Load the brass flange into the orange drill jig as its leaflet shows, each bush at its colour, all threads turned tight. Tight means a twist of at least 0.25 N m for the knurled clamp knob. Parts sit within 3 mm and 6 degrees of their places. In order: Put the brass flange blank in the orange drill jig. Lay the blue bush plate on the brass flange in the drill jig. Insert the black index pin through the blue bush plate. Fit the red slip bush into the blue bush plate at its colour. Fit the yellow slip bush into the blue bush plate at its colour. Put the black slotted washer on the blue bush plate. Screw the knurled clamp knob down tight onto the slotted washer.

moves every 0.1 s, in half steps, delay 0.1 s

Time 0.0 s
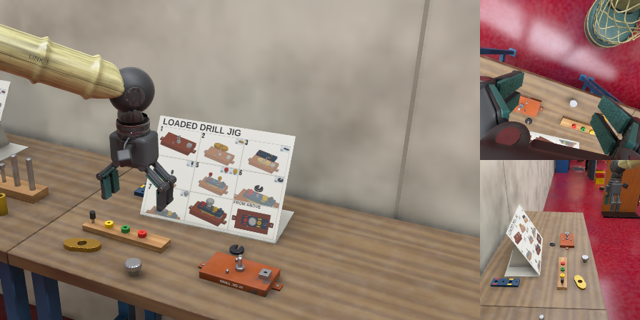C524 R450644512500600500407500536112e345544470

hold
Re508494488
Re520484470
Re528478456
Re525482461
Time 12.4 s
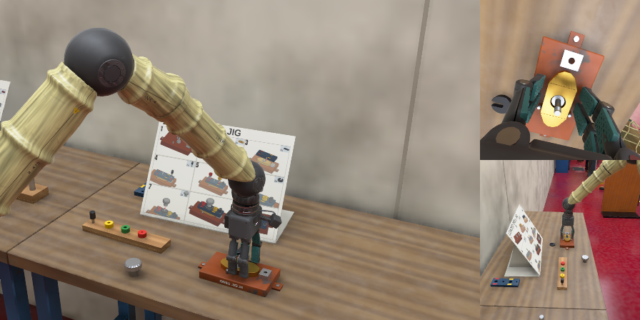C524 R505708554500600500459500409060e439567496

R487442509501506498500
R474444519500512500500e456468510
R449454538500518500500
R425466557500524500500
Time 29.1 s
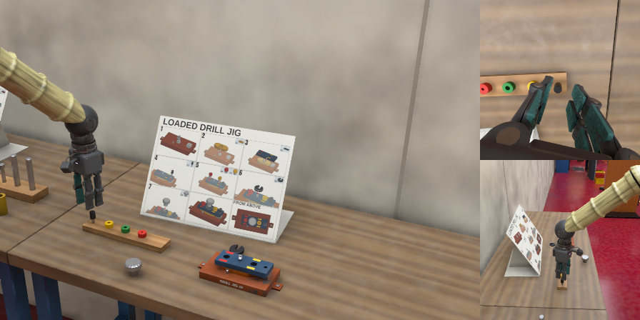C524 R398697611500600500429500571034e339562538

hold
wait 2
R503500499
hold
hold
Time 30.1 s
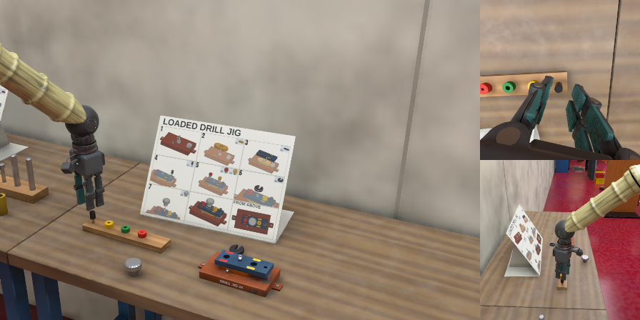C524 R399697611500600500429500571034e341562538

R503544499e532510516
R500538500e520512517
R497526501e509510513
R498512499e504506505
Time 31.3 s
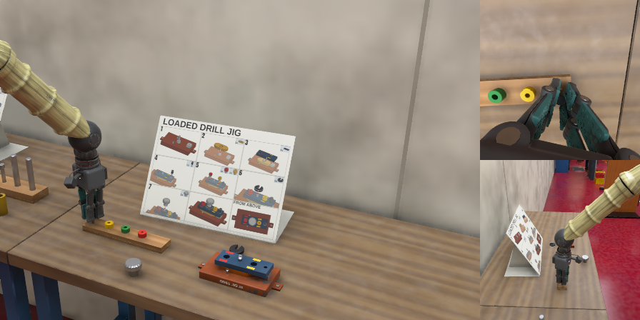C524 R399707611500600500429500571011e348564542

hold
R500488500
R500474500
R500454500500502500500
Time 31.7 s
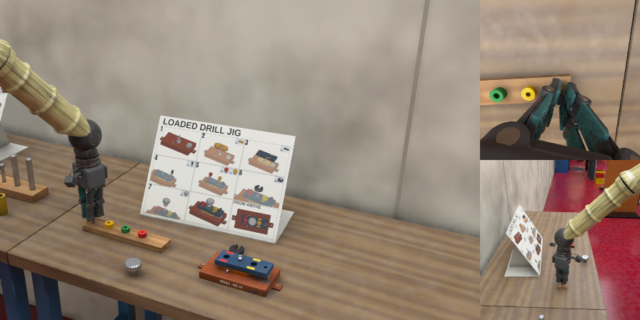C524 R399706611500600500429500571011e348564542

R505438496500504500500
R522424488500508500500
R544422476500512500500
R566444464499516502500
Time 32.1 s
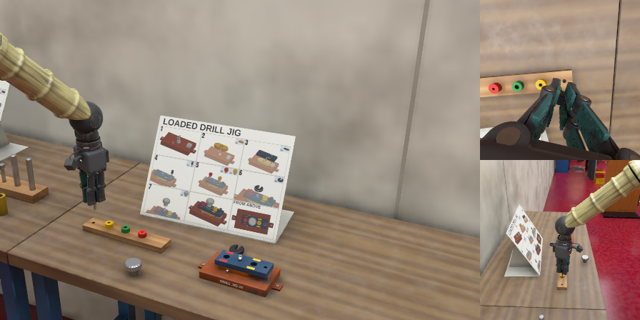C524 R403692609500600501433500574011e346559535

R587472454498518499500
R596492450498518499500e543494497
R596498450500518500500e546498499
R595500449500518500500
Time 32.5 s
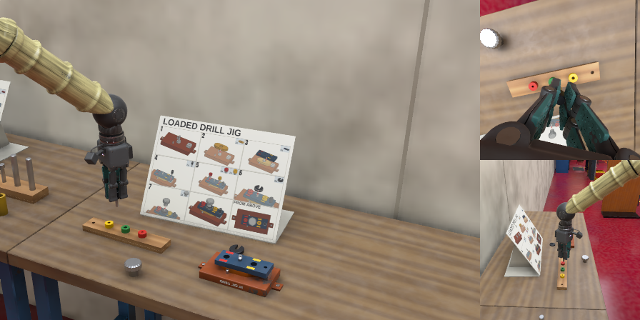C524 R422686599500600500443499582011e353555531

R595500449498518499500
R597500449499518497500
R595500449499518497500
R595498449498518499500
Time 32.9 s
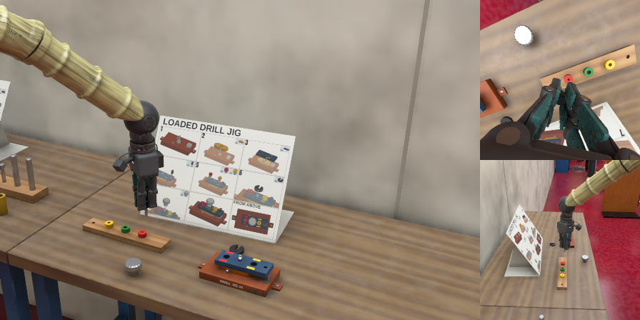C524 R443686588500600500455499589011e366554530

R595500449500518500500
R595502449501518498500e555508500
R596500450499518497500
R594498451498518499500
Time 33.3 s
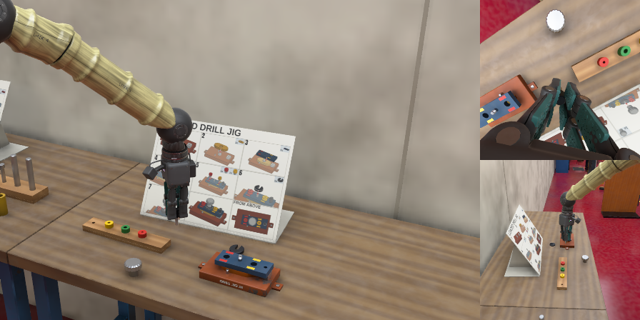C524 R465686577500600501468499595010e379555529

R594498451500518500500
R595498449501518498500
R595498449499518497500
R592500450498518499500
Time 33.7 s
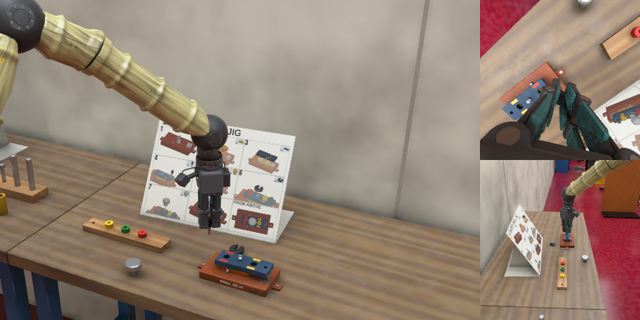C524 R486686565500600500482500598010e393558527

R595500449500518500500
R595502449501518498500e563526495
R591506451499520497500
R575518461499518497500
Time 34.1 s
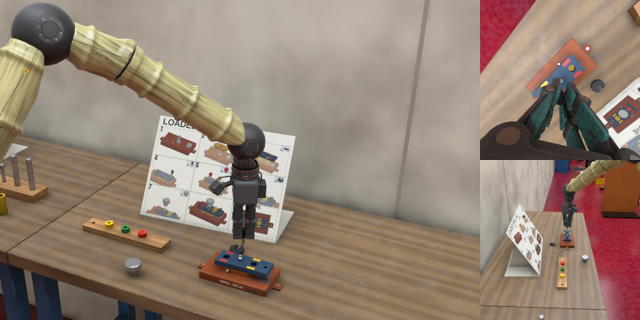C524 R507686554500600500496500600010e408563525

R558530469501516498500
R534532481500512500500
R512524493500508500500
R500510500
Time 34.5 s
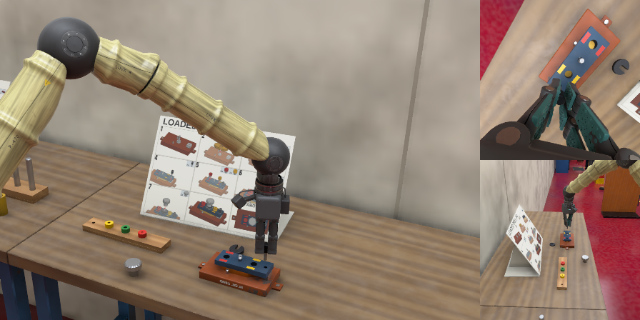C524 R518693549499600500507500600010e419569525

R496500500
hold
hold
hold
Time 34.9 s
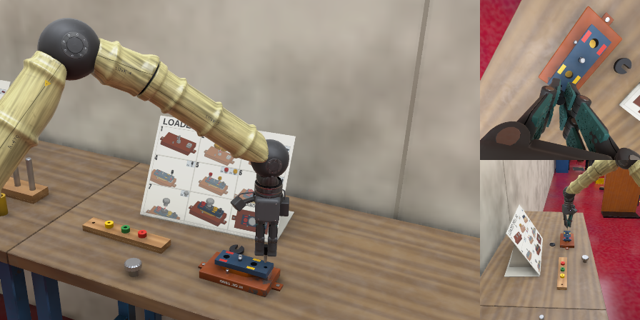C524 R518693548500600500508500600010e420570526

hold
R496496500
R494496501
hold
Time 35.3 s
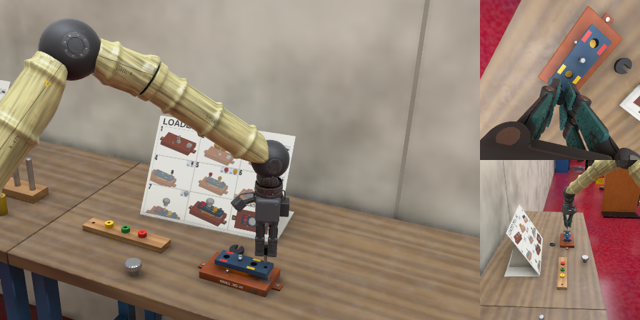C524 R518694548500600500508500600010e420570526

hold
hold
hold
R499504497
R499512497
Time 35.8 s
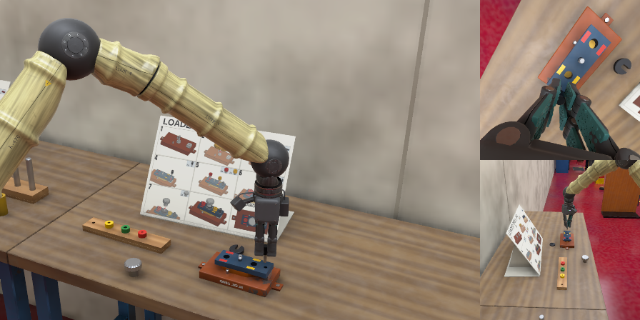C524 R518694549500600500508500600010e419570526

R498518499
R500518500
R500516500
R497516501
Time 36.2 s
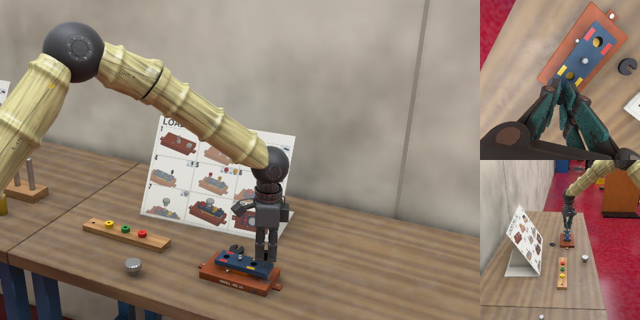C524 R518698548500600500508500600010e421571526

R497518501
R497518501
R498516499
R497514501500500500500
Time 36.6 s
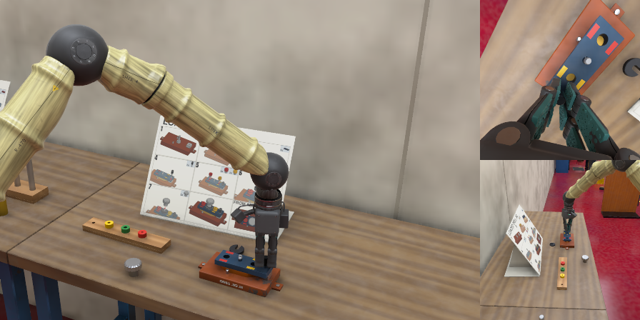C524 R518702548500600500508500600010e422573527

R497508501
hold
hold
R498500499500500500517
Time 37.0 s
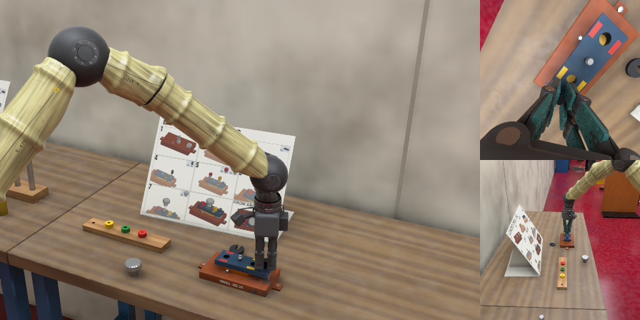C524 R518703548500600500508500600010e423574527

hold
hold
hold
R498492499
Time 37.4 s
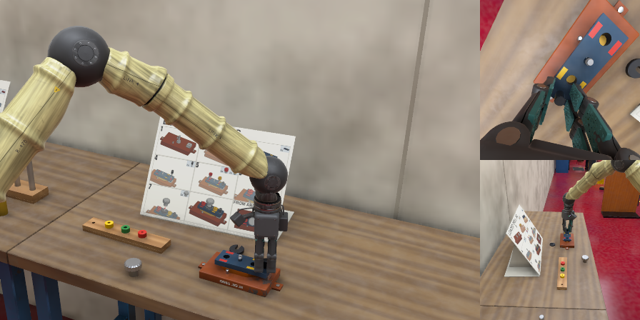C524 R518703548500600500508500600028e423574527

R498482499
R494466501500500500510
R487452506
R466454519
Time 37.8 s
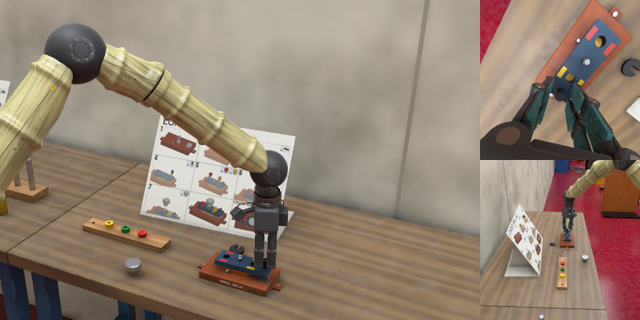C524 R517699549500600500508500600037e421572526

R434466536e439476518
R412480548e425478528
R404492552e425482528
R405498551e426484526
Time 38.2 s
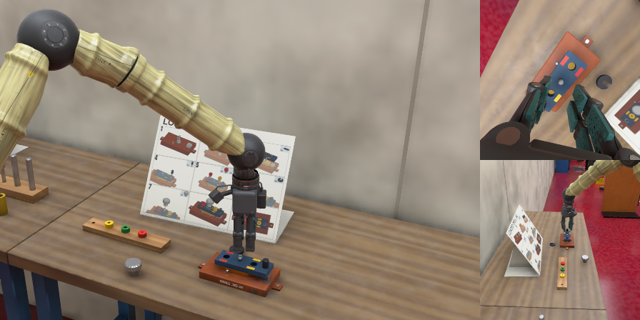C524 R503692557501600500508500600038e409567529

R404500552
R404498552
R403498551
R403498551501502503500
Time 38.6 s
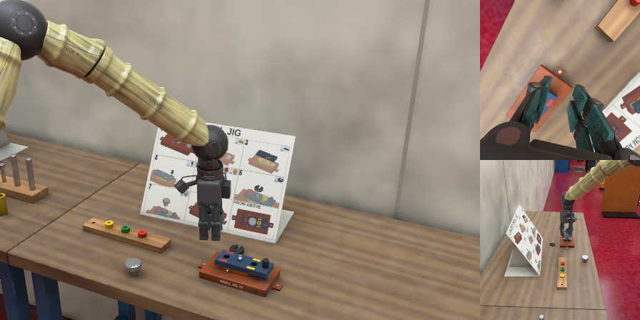C524 R482692568501600500508500600038e392563535

R405500551
R406500554e422500518
R403500554500500500500
R402500553
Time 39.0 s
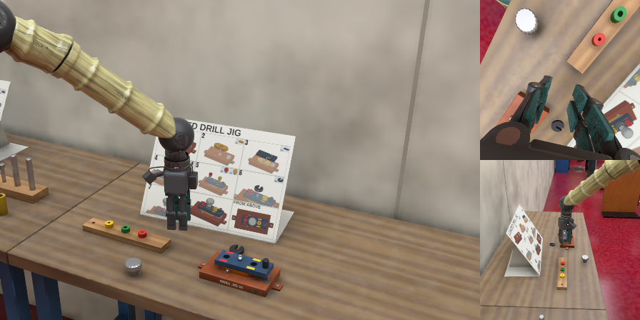C524 R461693580500600500509500600038e375562539

R404502552
R416514546
R433530538
R455536526
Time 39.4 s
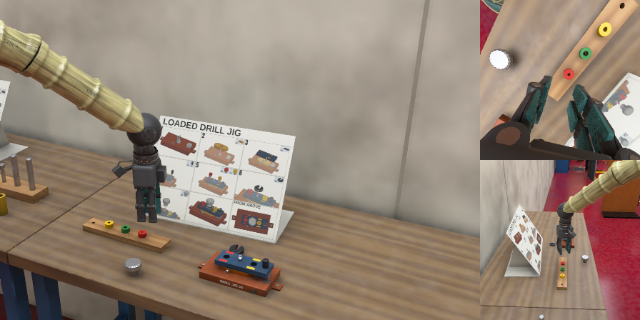C524 R441695591501600500509500600038e359564542

R478530512
R493520503e501508510
hold
hold
